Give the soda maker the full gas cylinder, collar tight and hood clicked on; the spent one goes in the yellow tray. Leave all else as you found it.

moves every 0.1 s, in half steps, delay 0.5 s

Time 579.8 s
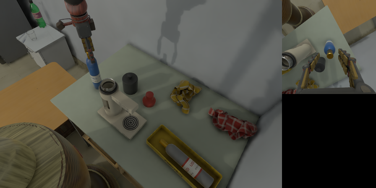C554 R444639409500600500464500593072e424499333

hold
hold
hold
hold
hold
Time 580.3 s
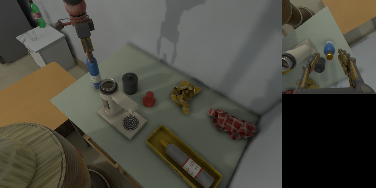C554 R442640409500600500465500594072e424499333

hold
R499496498500500500460
R499496498500500500460
R499498496500500500460
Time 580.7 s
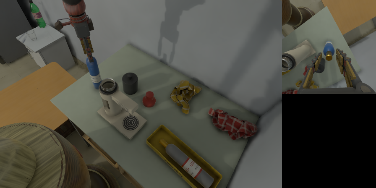C554 R442640409500600500465500594049e424499333

hold
R501496496500500500460
hold
hold
hold
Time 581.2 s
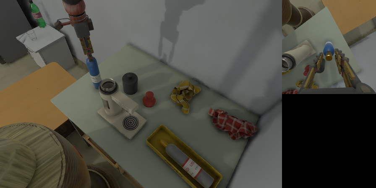C554 R442640409500600500465500594045e423499333

hold
hold
R499486498
R499468498
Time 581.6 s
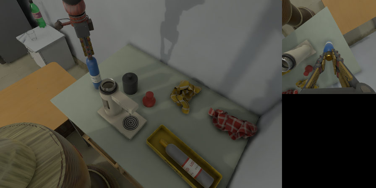C554 R442640409500600500465500594021e423499333

R504438495502496501500
R506412487502492501500
R511394476502486501500
R518392468500476500500
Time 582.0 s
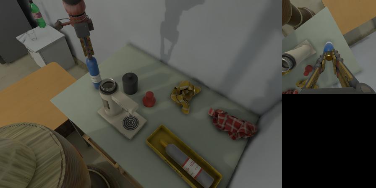C554 R442640409500600500465500594021e423499333

R524398461500470500500
R527408458500466500500
R527412456500464500500
R527410456500464500500
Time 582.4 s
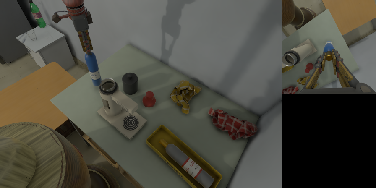C554 R442629408500600500462500592020e422494327

R528410454501464498500
R526410453501464498500
R527412452498464499500
R529416452498464499500
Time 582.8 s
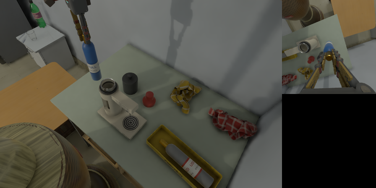C554 R447609401500600500443500582020e421486313

R531428451500464500500
R532444447500462500500
R533466443499464498500
R536486440499464498500
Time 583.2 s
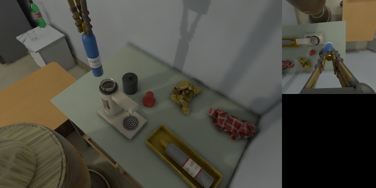C554 R453591391500600500423500564020e418480299

R533500443500468500500
R529508452500476500500
R520508466499484498500
R509502484
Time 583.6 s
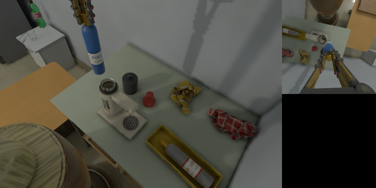C554 R459577381499600500408499540020e416477289

R502496494
hold
hold
hold
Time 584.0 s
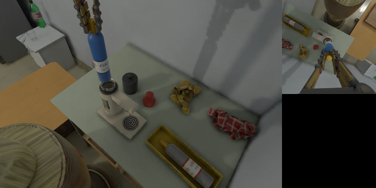C554 R466577369499600501402499518020e414477283

hold
hold
R499494496
hold
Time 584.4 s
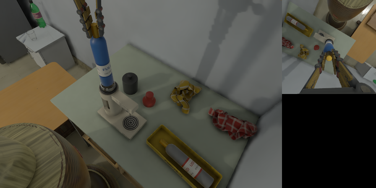C554 R467578368500600500401500514020e414477283

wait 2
R502496494502500501500
R504502495
R502508494502500501500
R501516496
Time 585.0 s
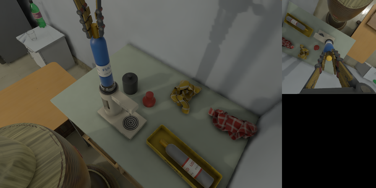C554 R467578367500600500401500515020e414477283

R501526498
R501538498
R501556496
R499568496
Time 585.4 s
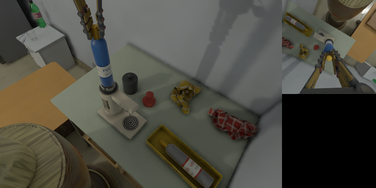C554 R468580367500600501401500515020e414477282

R499576496
R499582496
R499584496
R501584498
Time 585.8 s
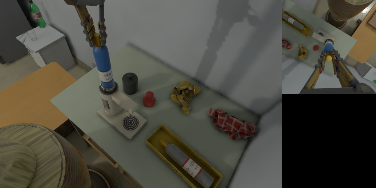C554 R468588367500600501401500515020e415478284

R499582498
R499578496
R499564496
R499550496
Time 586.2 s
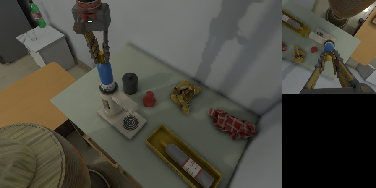C554 R468607367500600501401500515020e419481291

R499534496
R499520496
R501506498
hold
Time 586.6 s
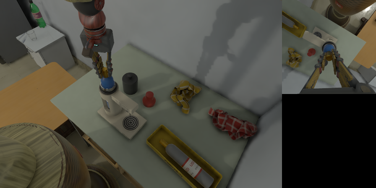C554 R468627367500600501401500515020e425485300

R499500496
hold
R501494498
hold
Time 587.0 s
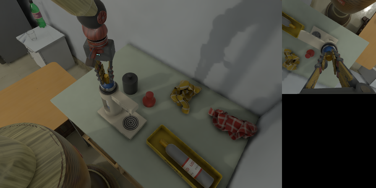C554 R468634367500600501401500515020e428488305

hold
hold
R499492496
hold
hold
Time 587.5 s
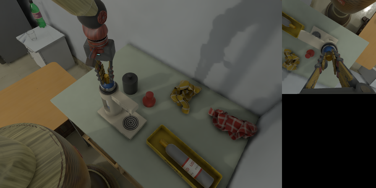C554 R468634367500600501401500515020e429488306

hold
R501494498500500500536
R501500496
R499504496
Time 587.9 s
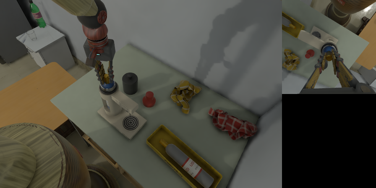C554 R468634367500600501401500515020e429488305

hold
hold
hold
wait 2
R499492496
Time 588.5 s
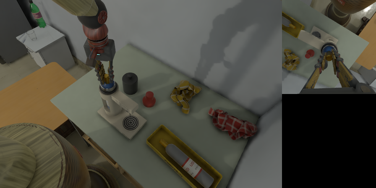C554 R468634367500600501401499515022e429489306

R501470496
R504444499500498500500
R516420503500490500500
R531410507500480500500
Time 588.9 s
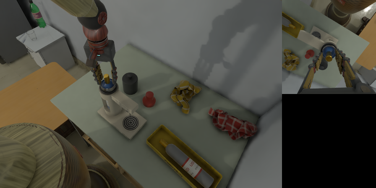C554 R468635367500600501401500515053e429489306

R549420512500470500500
R561442518498462499500
R561478518498458499500
R558514517498458499500
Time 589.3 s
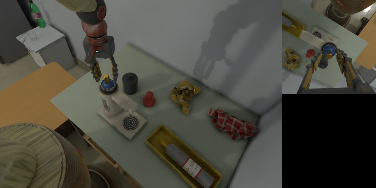C554 R468629367500600501401500514057e427487303

R552550513500456500500
R549574512501456498500
R547588512501456498500
R548590514501454496500
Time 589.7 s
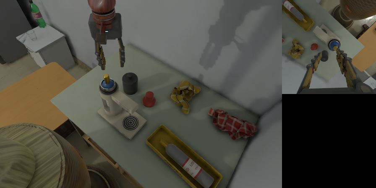C554 R478613370500600501400500492057e427484300

R548592514501454496500
R547590512501454498500
R547590512501454498500
R547590512502454499500
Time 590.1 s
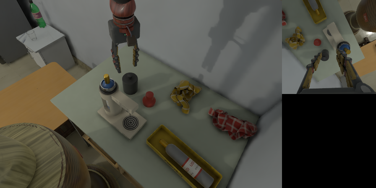C554 R489622374499600500408499460057e437489309

R547590512502456499500
R547586512501458496500
R536570511501464496500
R525550507502474499500
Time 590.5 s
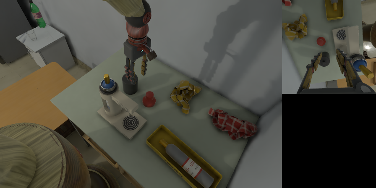C554 R500643378499600499427499431057e450500321

R514526502502486499500
R505508497
R501498498501498498500
hold
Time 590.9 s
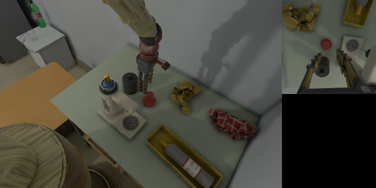C554 R510663381499600499454499411057e462515331

R501498498
hold
hold
hold
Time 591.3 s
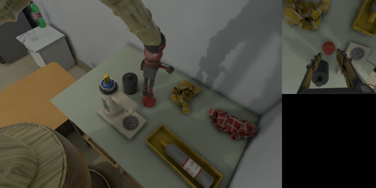C554 R514670382499600500466499406057e466520333

R501518498
R501538498
R501552496
R502550499
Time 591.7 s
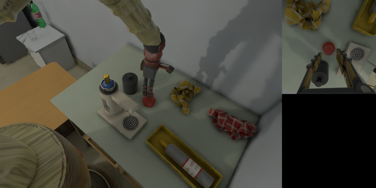C554 R514670382500600499467499406057e466520334

R502542499502500499500
R501528498
R499512496
hold
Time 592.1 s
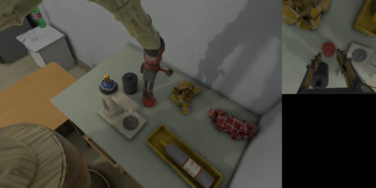C554 R514676382500600499467499406057e468524335

R501496498
hold
hold
hold
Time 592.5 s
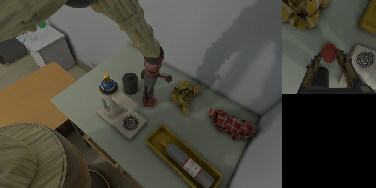C554 R515685382500600500467500406057e471530338

hold
R500496500
hold
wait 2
R499496496500500500460
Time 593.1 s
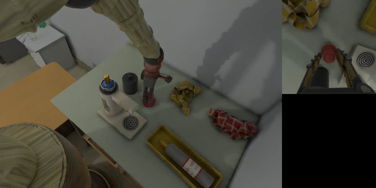C554 R515685382500600500467500406057e471531338

R499496496500500500460
R501496498500500500460
hold
R499496498500500500460
R499496498500500500460
R501498498500500500490
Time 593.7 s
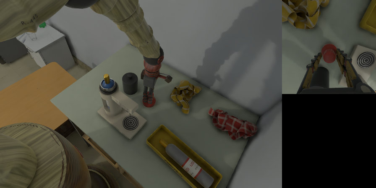C554 R515685383500600500467500406057e471531338

R501496498500500500490
R499496498500500500490
hold
R499482496
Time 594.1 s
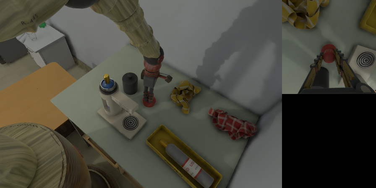C554 R515685383500600500466500406041e471531338

R499456496
R493428496502496501500
R483408493500488500500
R472398488500478500500
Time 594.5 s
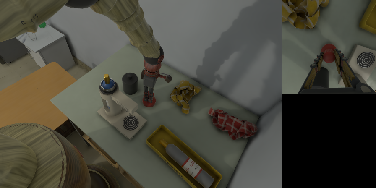C554 R515685383500600500467500406040e471531338

R463398485499470502500
R457402483498466501500
R454402485498464501500
R454402485498464501500
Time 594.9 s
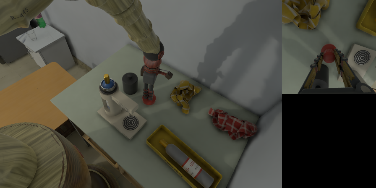C554 R514677382500600500468500405040e468524335

R455402483499464502500
R453402482499462502500
R453402482498462501500
R455402483498464501500
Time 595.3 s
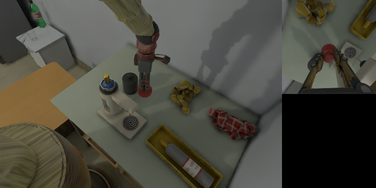C554 R507655380501600501488501401040e457508327

R455402483499464504500
R447412480499462504500
R438426478498458501500
R431454473498458501500
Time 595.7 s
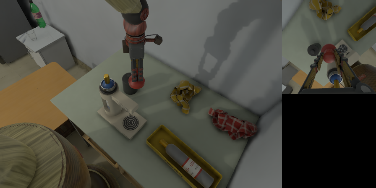C554 R497634377501600501515501401040e444495316

R428482475499462502500
R436506477499468502500
R451514482499478502500
R470512487499486502500
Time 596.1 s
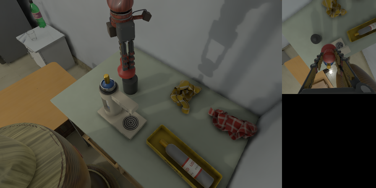C554 R486614374501600501542501409040e432485304

hold
hold
hold
hold
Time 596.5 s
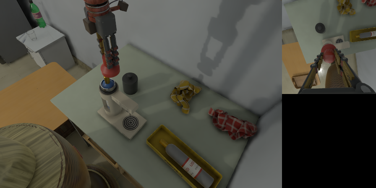C554 R471609369501600500566500425040e423482296

hold
R499498498
R497498497
hold
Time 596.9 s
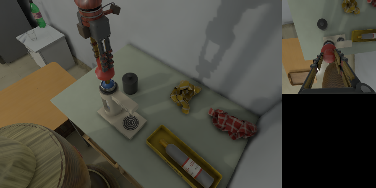C554 R468611368500600500570500429040e421482295

hold
hold
R501510496
R501524496
R501538496
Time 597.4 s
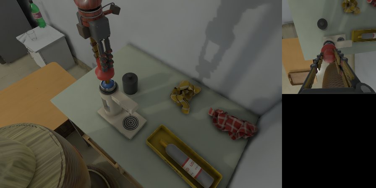C554 R467611368500600500570500429040e421482295

R501548498
R499552496
R499546496
R499532496
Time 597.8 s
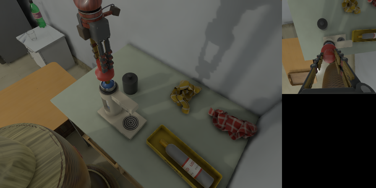C554 R467613367500600500570500429040e422482295

R499522498502508501500
R499510496500550500500
R499502496499594502500
R497500495499614502500
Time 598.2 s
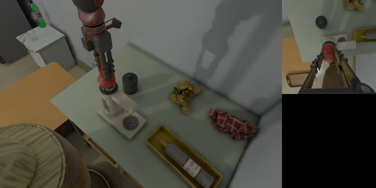C554 R467624367500600500570500429040e425485301

R497500495501618502500
R497500495501620502500
R497500497501620502500
R497500497503618503500
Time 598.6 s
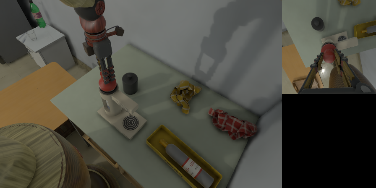C554 R468629368501600500550500413040e427486303

R497500497504618501500
R497500497502618501500
R497500497502618501500
R497500497502620501500
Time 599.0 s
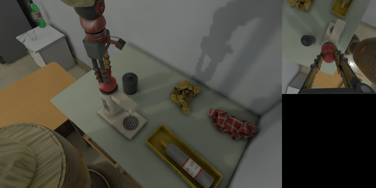C554 R468629367501600499464500407040e427486304

R497500497502620501500
R497500497502618501500
R497500497502618499500
R497500497502620499500
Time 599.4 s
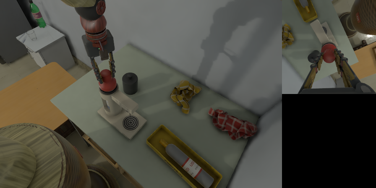C554 R468629367500600499405500470040e427486304

R499500498502620501500
R499500498502618501500
R499500498502618501500
R499500498502618501500
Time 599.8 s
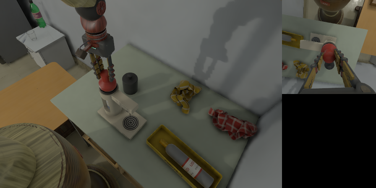C554 R468629367500600499417500556040e427486304

R499500498502618501500
R499500498502620501500
R499498498502620499500
R499498496502618499500
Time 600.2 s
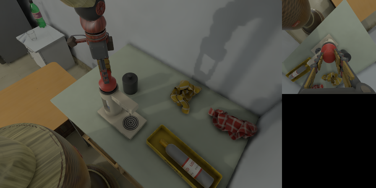C554 R467629367500600499492501600040e427486304

R499498496502618499500
R499498496502618499500
R499498496502610499500
R497498495502570499500
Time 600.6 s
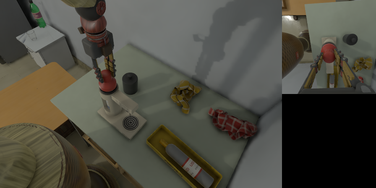C554 R467629367500600499573501569040e427486304

hold
hold
hold
R499496498
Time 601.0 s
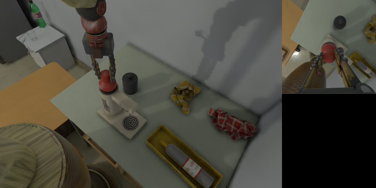C554 R468629368499600500599501487040e428486304

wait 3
R499498496500500500510
hold
R497498495
hold
R499498496500490500500
R501496498500474500500
R501496498500438500500
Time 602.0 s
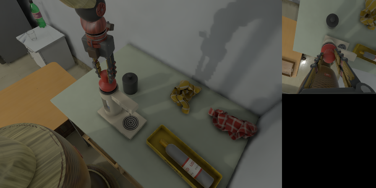C554 R468629368500600500594501467040e427486304

R501496498501404498500
R501496496501388498500
R499496496498384499500
R501496498498384499500
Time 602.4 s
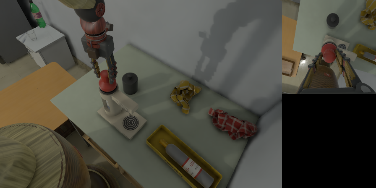C554 R467629367500600500595500470050e427486304

R501498498500386500500
R501498496500386500500
R501496496500384500500
R501496498500384500500
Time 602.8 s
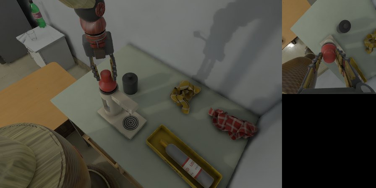C554 R467629367500600500594500533050e427486304

R501498498500384500500
R501498496500384500500
R501496496501384498500
R499496496501386498500
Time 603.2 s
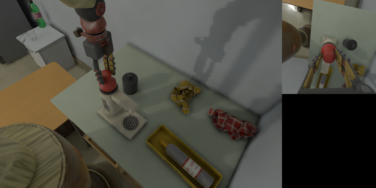C554 R467629367500600500535500594050e427486304

R499496498498386499500
R499498498498384499500
R501498498500384500500
R501498496500384500500
